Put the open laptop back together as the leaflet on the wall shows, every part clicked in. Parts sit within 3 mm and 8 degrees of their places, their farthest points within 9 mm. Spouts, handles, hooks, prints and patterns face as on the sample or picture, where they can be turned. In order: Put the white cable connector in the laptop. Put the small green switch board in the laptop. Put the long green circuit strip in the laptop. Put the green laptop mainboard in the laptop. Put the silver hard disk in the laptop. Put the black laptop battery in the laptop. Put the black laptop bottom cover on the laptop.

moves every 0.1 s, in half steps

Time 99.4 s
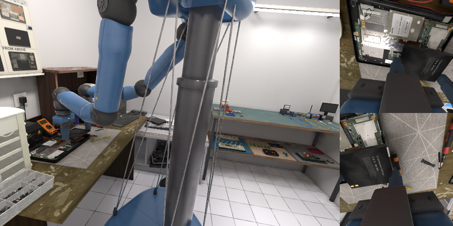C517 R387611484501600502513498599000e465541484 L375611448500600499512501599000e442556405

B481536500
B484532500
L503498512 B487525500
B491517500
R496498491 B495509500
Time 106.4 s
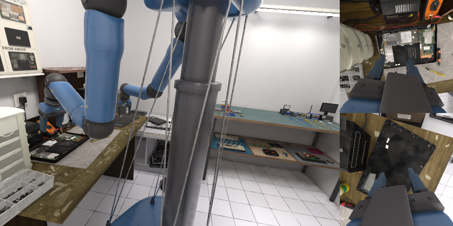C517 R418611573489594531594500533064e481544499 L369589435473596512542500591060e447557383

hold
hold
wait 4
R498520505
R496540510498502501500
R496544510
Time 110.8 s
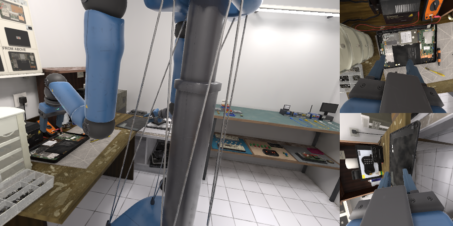C517 R464611558418542539548587507037e516557461 L369589435473596512542500591060e447557383

R523502488496516532500
R523502488496516532500
R524500490496514532500
R525500492496514532500
R525500492495516530500
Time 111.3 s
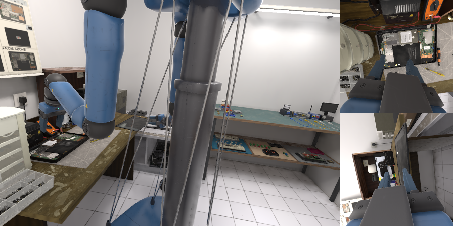C517 R470611555415518550520598499037e515557459 L369589435473596512542500591060e447557383

R523500493496514528500
R517500493498510520500
R511500495497508514500
R506500498499504507500
hold
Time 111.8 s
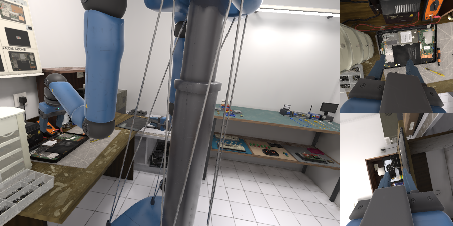C517 R474611554417507556505600496037e515557459 L369589435473596512542500591060e447557383

R500500500
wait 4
R493516494502504504500
R486532486504508505500
R479540485504508505500
R476540488505508507500
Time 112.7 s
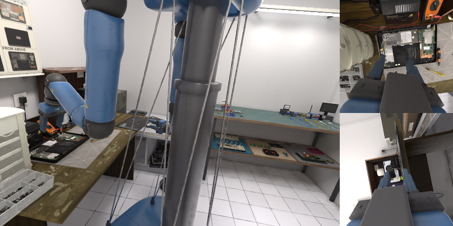C517 R471617552420503560502600498037e515557462 L369589435473596512542500591060e447557383

R473532498504508505500
R473518509
R475508517
R475504519500500500500
R477502518
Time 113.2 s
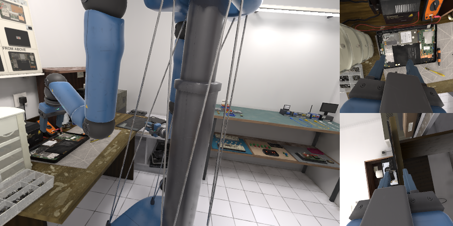C517 R464622554422500563500600500037e515557471 L369589435473596512542500591060e447557383

R480502515
R489500509
hold
R500500500
R500500500500500500463
hold
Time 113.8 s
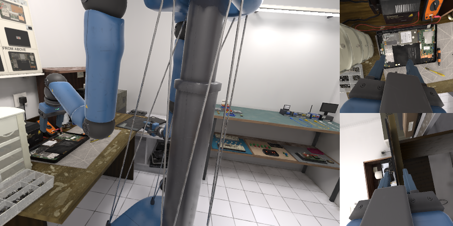C517 R461622556422500563500600500037e514557474 L369589435473596512542500591060e447557383

hold
hold
hold
hold
hold
hold
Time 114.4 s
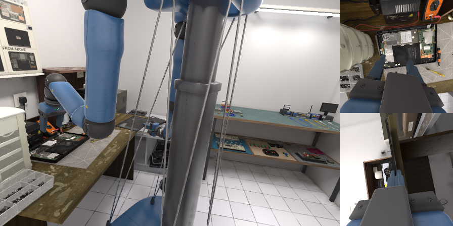C517 R461622556422500563500600500004e514557474 L369589435473596512542500591060e447557383

R497482499499496503500
R490466498497492503500
R481458495492484506500
R475456491485478511500
R476452490478478514500
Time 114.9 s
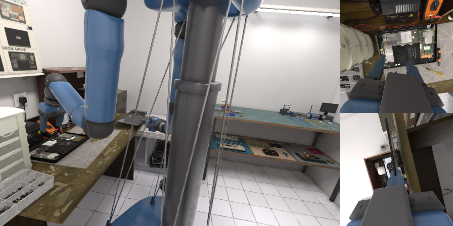C517 R457613555414501552496599490004e515557468 L369589435473596512542500591060e447557383

R478448490474482515500
R478448488471484514500
R479450485471484514500
R479450485471484514500
R478450483470484512500
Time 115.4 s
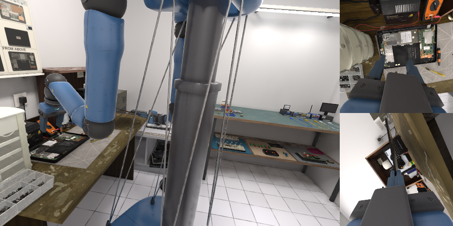C517 R451599551407503537488592462004e516557462 L369589435473596512542500591060e447557383

R477452481469482513500
R476454480468484511500
R476456478470484510500
R477458477469484509500
R477460477466486507500
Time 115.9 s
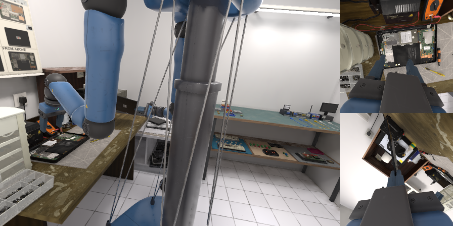C517 R444588546402504521489575435004e517557460 L369589435473596512542500591060e447557383

R476460473466486507500
R475462471468486507500
R475464471467486505500
R477466471467486503500
R476470469467488503500
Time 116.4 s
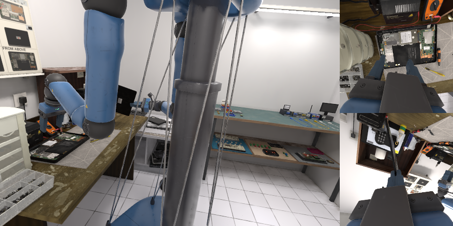C517 R437578538400505507496550413004e518557459 L369589435473596512542500591060e447557383

R475472467467488503500
R475474467466488501500
R475476465466490501500
R474480463466490501500
R474484463465490499500
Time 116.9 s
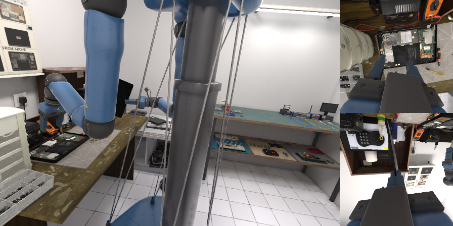C517 R430572528400505495506519402004e519557458 L369589435473596512542500591060e447557383

R474486463464490497500
R476488462464490497500
R475490461464492497500
R474494459466492497500
R474498459466494497500
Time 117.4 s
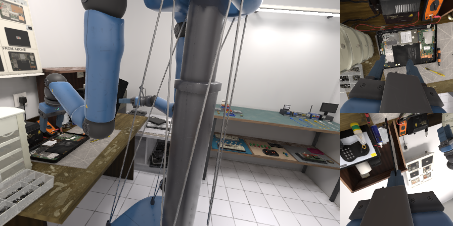C517 R423570517401506485514485402004e520557457 L369589435473596512542500591060e447557383

R475500461465494495500
R474504459465494495500
R473508457465496495500
R475510456465496493500
R475512456465496493500
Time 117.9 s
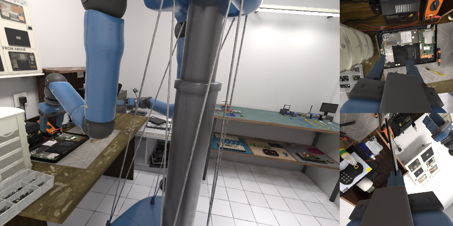C517 R415572506402506479516453413004e523556457 L369589435473596512542500591060e447557383

R475516456465496493500
R475520456466496492500
R475522456466498492500
R475522456466498492500
R475526456466498490500
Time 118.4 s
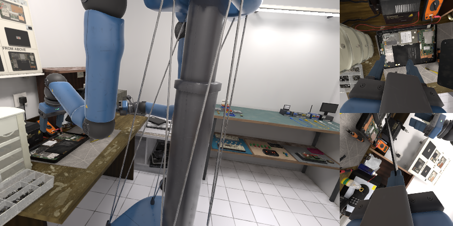C517 R408578494403506475512426434004e525556458 L369589435473596512542500591060e447557383

R475528456464500491500
R475532454465500493500
R477534455466500492500
R478534457466502490500
R477536455466502490500
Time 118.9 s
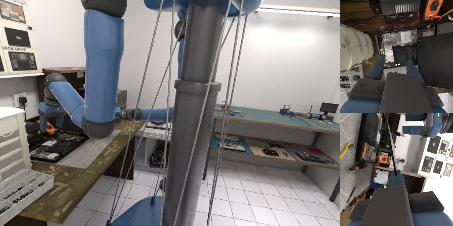C517 R401588481404506474504407463004e525556461 L369589435473596512542500591060e447557383

R477538455466500490500
R478538457466500490500
R478536457466502492500
R478536453468502491500
R476534454471502493500
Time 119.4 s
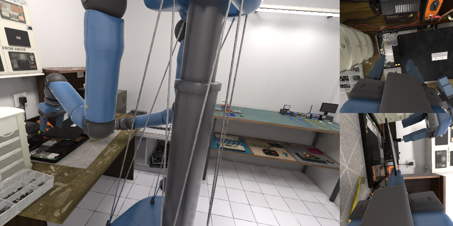C517 R395598469404506474495400494004e520557465 L369589435473596512542500591060e447557383

R481528458481502495500
R484520466490502498500
R492510482
R498502494
hold
hold
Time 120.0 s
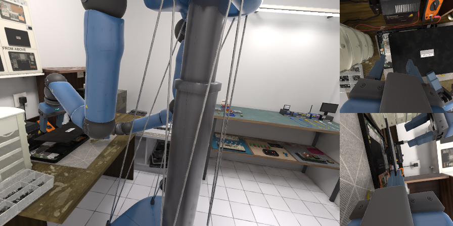C517 R392602463403506475493400501004e516557466 L369589435473596512542500591060e447557383

hold
hold
R496506480499500498500
R494516459500500496500
R490522446500498494500
R490524444499498492500
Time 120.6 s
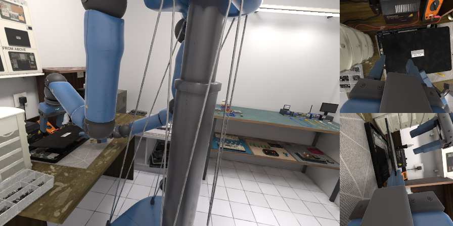C517 R390606454404510474489401501004e514557466 L369589435473596512542500591060e447557383

R491522458501500491500
R493516479500500489540
R497508493500500494540
R499502498499500498540
R503500501500500500540
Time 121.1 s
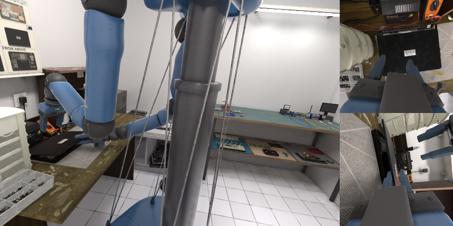C517 R389609450405516474483401502029e512557466 L369589435473596512542500591060e447557383

R501500502500500500540
R500500500500500500540
R500498500500500500537
hold
hold
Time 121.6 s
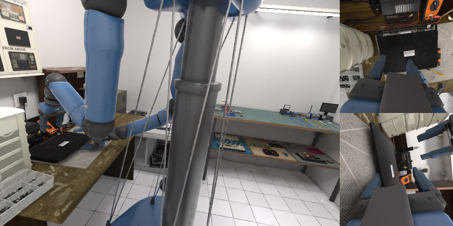C517 R389609450405516474483401502088e513557466 L369589435473596512542500591060e447557383

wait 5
R500502500
hold
hold
R519500503503498501500
R535496507504498500500
R541492511510498502500
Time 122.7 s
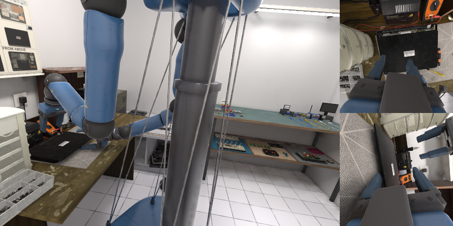C517 R394609451405516474483401499088e516557466 L369589435473596512542500591060e447557383

R539486510515498505500
R529484507515498505500
R520486507512498504500
R510492504
R504498500503500501500
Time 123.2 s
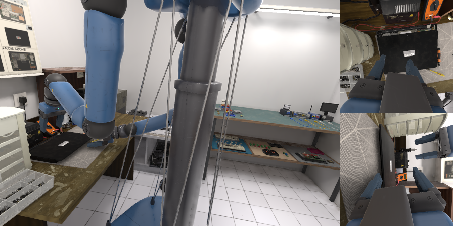C517 R400606452405516474487402488088e525557466 L369589435473596512542500591060e447557383

hold
hold
R502494506505500502500
R505488513513498505500 L501502502
R508480520519498509500 L506514510
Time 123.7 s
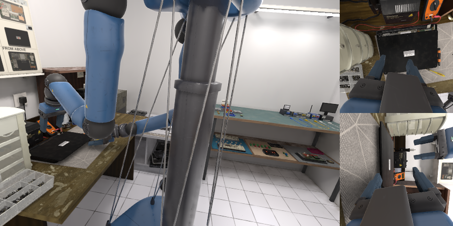C517 R401604454405515474490402481088e526556466 L369590435473596512542500591060e447557383

R511474526524498512500 L513530521
R512472530529496512500 L518542527
R513470531529496512500 L520550533
R513470531530496514500 L521552535
R513470531530496514500 L523552536
